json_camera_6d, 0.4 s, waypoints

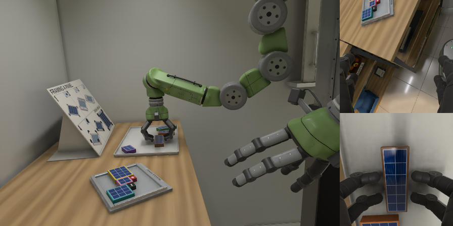R -45 113 1014, 6 97 22, -100 7 -4, 42, tips 18 -29 131, 18 29 131, -18 29 130, -18 -29 131. L 171 109 430, -49 66 57, 85 22 48, 126, tips 18 74 147, 18 -74 147, -18 -74 147, -18 74 147. Base. Camera 350, -5 -97 -23
{"right": {"position": [-0.045, 0.113, 1.014], "rotation": [0.058, 0.219, -0.974, -0.997, 0.070, -0.044], "gripper": 0.042, "thumb": [0.018, -0.029, 0.131], "index": [0.018, 0.029, 0.131], "middle": [-0.018, 0.029, 0.130], "ring": [-0.018, -0.029, 0.131]}, "left": {"position": [0.171, 0.109, 0.430], "rotation": [-0.191, -0.723, 0.664, 0.851, 0.215, 0.479], "gripper": 0.126, "thumb": [0.018, 0.074, 0.147], "index": [0.018, -0.074, 0.147], "middle": [-0.018, -0.074, 0.147], "ring": [-0.018, 0.074, 0.147]}, "base": [0.000, 0.000, 0.000]}

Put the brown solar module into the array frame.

{"right": {"position": [-0.045, 0.115, 1.015], "rotation": [0.059, 0.219, -0.974, -0.997, 0.070, -0.044], "gripper": 0.035, "thumb": [0.018, -0.024, 0.131], "index": [0.018, 0.025, 0.131], "middle": [-0.018, 0.025, 0.130], "ring": [-0.018, -0.025, 0.131]}, "left": {"position": [0.171, 0.109, 0.430], "rotation": [-0.191, -0.723, 0.664, 0.851, 0.215, 0.479], "gripper": 0.126, "thumb": [0.018, 0.074, 0.147], "index": [0.018, -0.074, 0.147], "middle": [-0.018, -0.074, 0.147], "ring": [-0.018, 0.074, 0.147]}, "base": [0.000, 0.000, 0.000]}
